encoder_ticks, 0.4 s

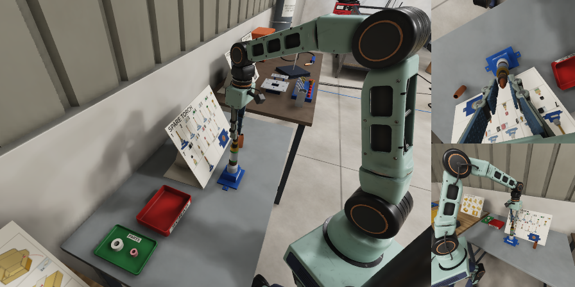R joints -10 16 0 97 0 66 163, 491 85 246, 0 1 -100, -46 89 1, 24. Torso joints 303. Base. Camera -54 491 721, 68 -40 -62, -49 -87 3
1930,2233,2045,3154,2053,2804,3898,24,303,0,0,2048

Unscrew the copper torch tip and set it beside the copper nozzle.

1872,2233,1976,3158,2074,2800,4010,24,304,0,0,2048
